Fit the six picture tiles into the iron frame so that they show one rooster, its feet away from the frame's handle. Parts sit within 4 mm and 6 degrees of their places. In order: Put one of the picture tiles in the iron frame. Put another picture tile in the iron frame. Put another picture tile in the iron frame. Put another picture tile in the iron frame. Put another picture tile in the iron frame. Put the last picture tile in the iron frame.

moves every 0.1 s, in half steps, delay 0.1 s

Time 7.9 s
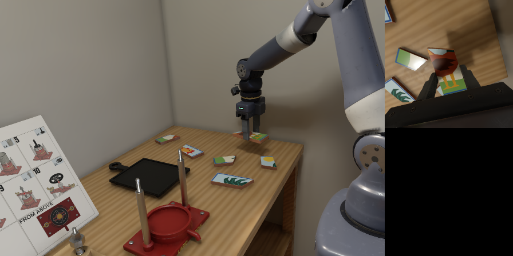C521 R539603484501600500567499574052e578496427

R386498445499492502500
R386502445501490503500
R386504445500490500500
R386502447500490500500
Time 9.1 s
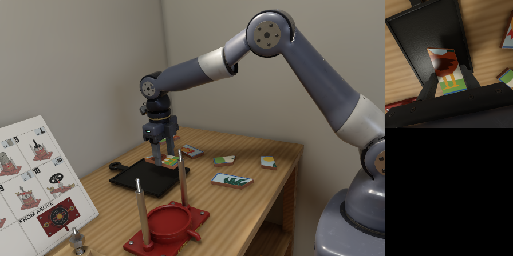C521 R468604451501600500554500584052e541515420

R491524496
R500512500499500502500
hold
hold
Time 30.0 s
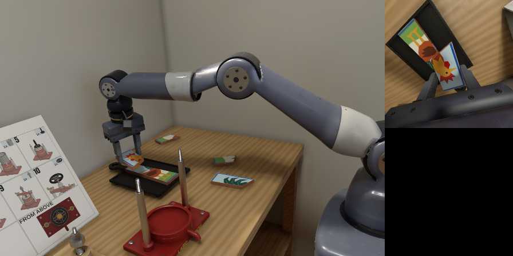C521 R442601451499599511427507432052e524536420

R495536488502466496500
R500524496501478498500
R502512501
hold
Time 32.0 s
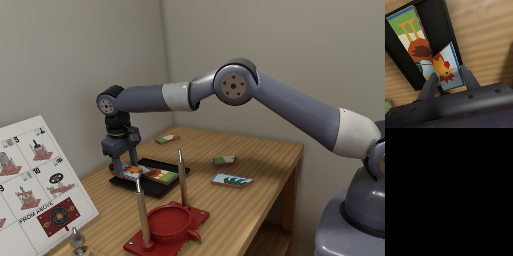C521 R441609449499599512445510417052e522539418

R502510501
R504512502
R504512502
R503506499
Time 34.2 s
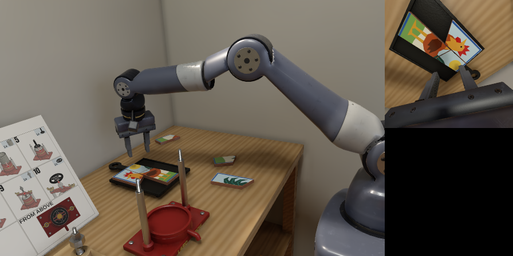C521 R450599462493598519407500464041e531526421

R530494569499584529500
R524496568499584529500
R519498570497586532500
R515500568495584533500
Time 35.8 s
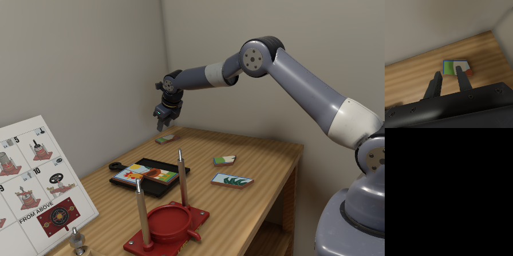C521 R462603525467584542565488575033e543530445

R508528533493528519500
R504522513496516512500
R504512502
R503504499
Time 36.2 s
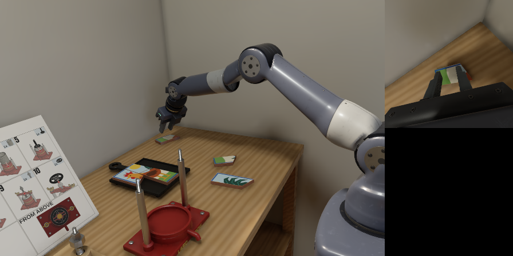C521 R463609531464582544579500562033e543535450

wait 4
R501498498
hold
R501498498
hold
hold
R488502514
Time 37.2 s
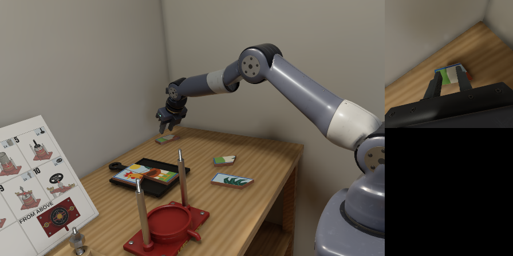C521 R463609531464582545578500562033e542535450

R476508530502502501500
R473516536
R479516529
R487522518
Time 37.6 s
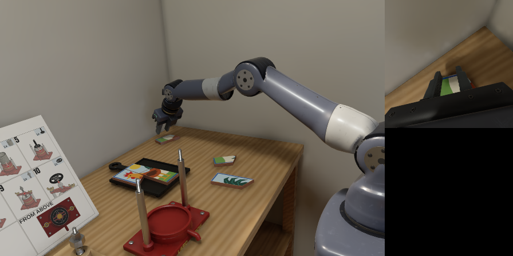C521 R458612537465582545579500561033e539544453

R496528509
R499522502
R502514501
R504504496
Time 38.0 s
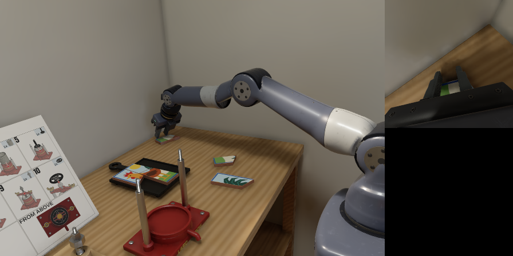C521 R456617539465582545579500561033e538552455

R509500491
R513496484496500498500
R518498478494500495500
R523500471492500494500
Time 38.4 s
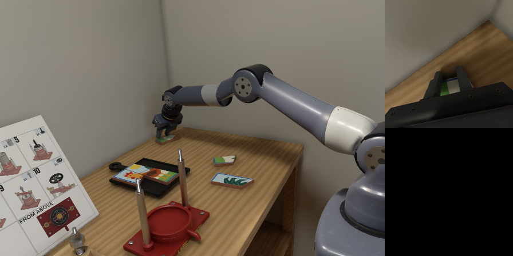C521 R458617536466583544579500561033e538549454

R525500468492500494500
R530500463488500492500
R530500462488500492500
R530500462488500492500
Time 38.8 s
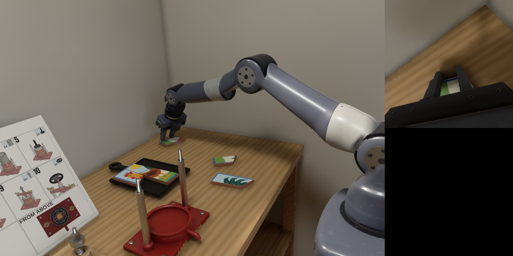C521 R464618529470588538579500561033e540542452

R531500460489500490500
R530500462489500490500
R526500466488500492500
R523498471490500493500
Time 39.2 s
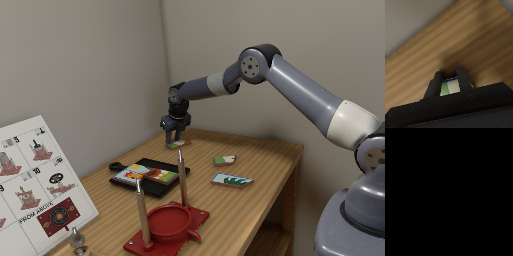C521 R470618521476592531579500561033e542535450

R521498477492500494500
R512498486
hold
hold
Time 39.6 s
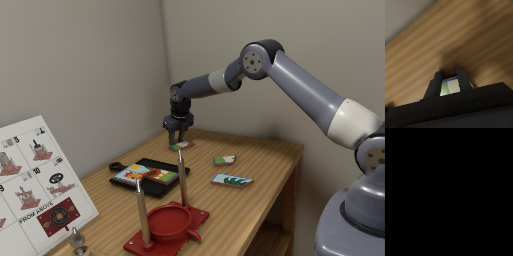C521 R473618517479594527579500561033e543532448

hold
R503484499497506501500
R504466497495514502500
R504452497487536504500
R504448496479560507536
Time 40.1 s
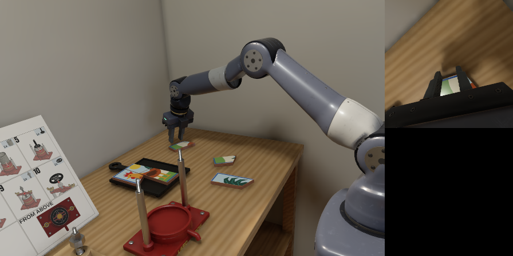C521 R473614517481595525584503555033e544531448

R508448493474578507500
R511452487472588506500
R513456484471590504500
R516462481475590501500
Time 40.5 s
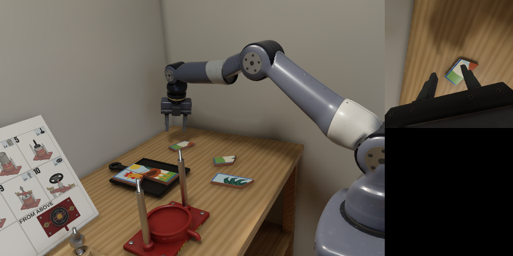C521 R475603515488598516599512497058e543533449

R517488479479590498500
R517518479479586496500
R512536486483574494500
R508538493489558495500
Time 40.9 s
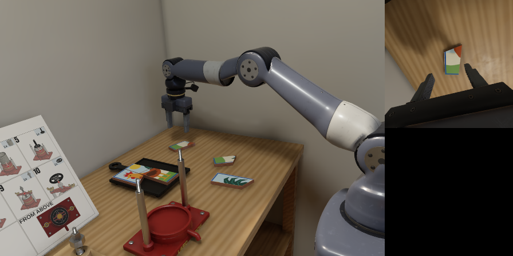C521 R478603511497600504576505436069e542537451

R504534496493536496500
R504526497496518498500
R503516499
R501504498500502500500
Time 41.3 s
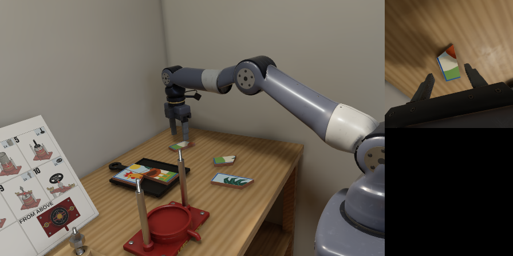C521 R478610510500600500559500419069e540543453

hold
hold
R503510499
R503522499
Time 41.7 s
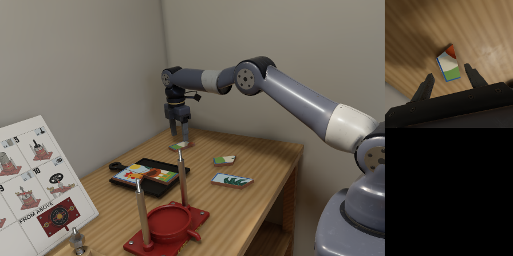C521 R478610510500600500559500419069e540544453

R503528499502500501500
R503526499502500501489
R503520499
R503516499
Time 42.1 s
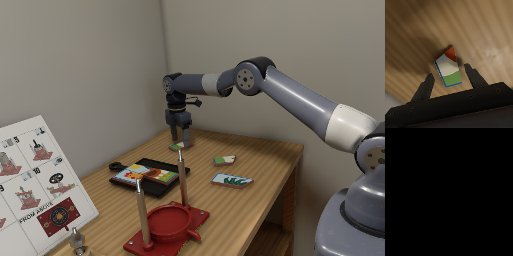C521 R479616510500600500559500419065e540544453

R503510499
hold
hold
R500498500499500502460
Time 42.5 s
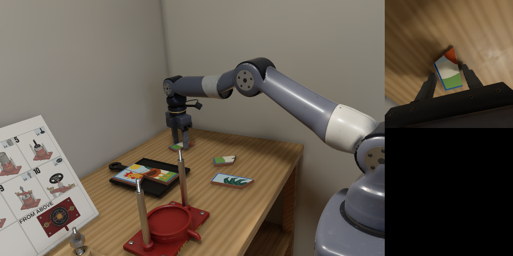C521 R479618510500600500559500419058e539545453

R500498500499500502460
R503500499500500500460
R503500499500500500490
R503500499500500500490
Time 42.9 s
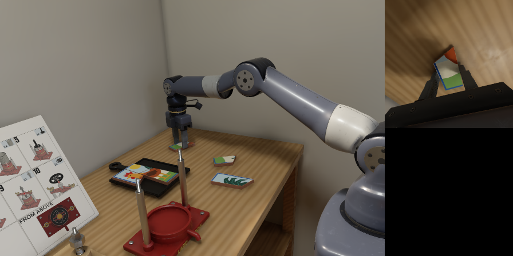C521 R479618510500600500559500419046e539545453

R503500499500500500490
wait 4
R501484498500494500500
R501466494501488498500
R496440478503474499500
R492428458503462499500
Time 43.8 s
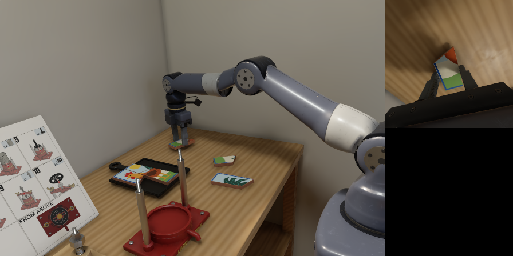C521 R478613509500600500564500423046e540544453

R487432433503448499500
R483448413502436496500
R482466402503430495500
R485482401503428495500
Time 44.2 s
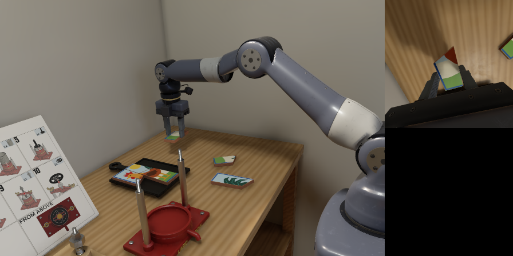C521 R475601494501600503590500456046e541530443

R484492398500426496500
R485498401500426496500
R481502403501426494500
R479500404501426494500
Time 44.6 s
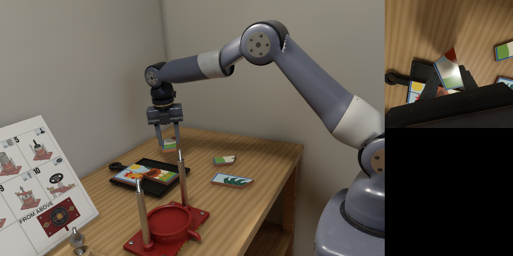C521 R472600472503600505599497510046e541520430

R474500400499426493500
R472498399499428493500
R469500402499434493500
R468506408499442493500
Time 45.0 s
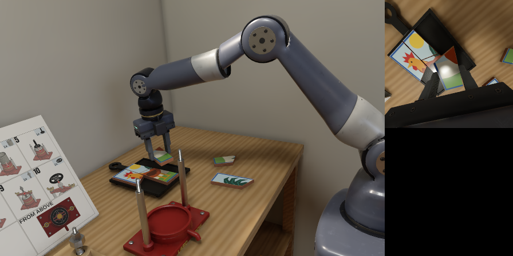C521 R465600451504600508579492561046e539517420

R475522429500458496500
R483532449499470497500
R491532473499480497500
R496524489500488500500
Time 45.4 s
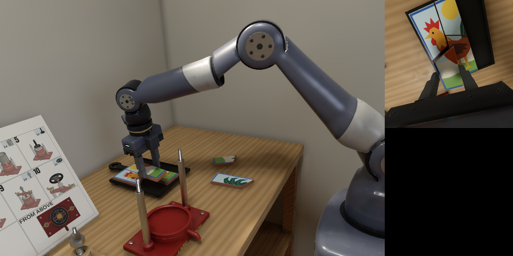C521 R460606437506599509557489581046e535519412

R501512498
hold
hold
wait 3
R504496502
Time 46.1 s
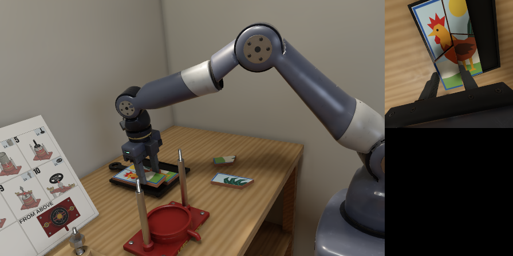C521 R460608436505599509555489583046e533520412

hold
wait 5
R503500499498500499500
R504504500496500500500
R504506502
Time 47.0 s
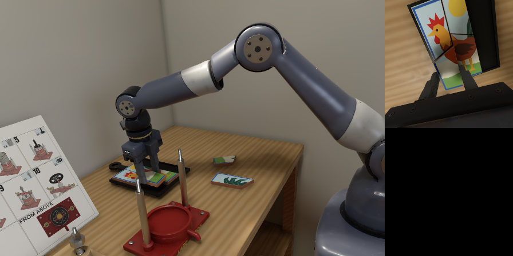C521 R460608436506599509555490583046e533520412

R502506501
R503508499
R503512499
R502512501
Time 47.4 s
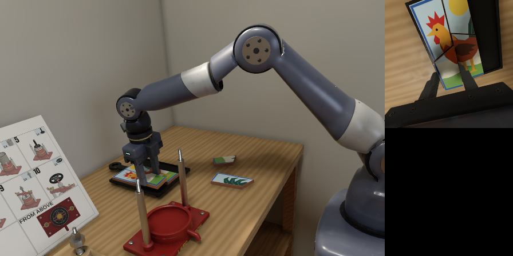C521 R460610436505600507555491583046e533521413

R502512501
R504506502
R504502500
hold
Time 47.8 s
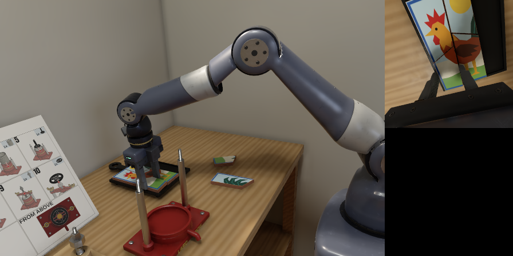C521 R460613436505600507555491583046e532522413

R503498499
hold
hold
R502500501500500500512
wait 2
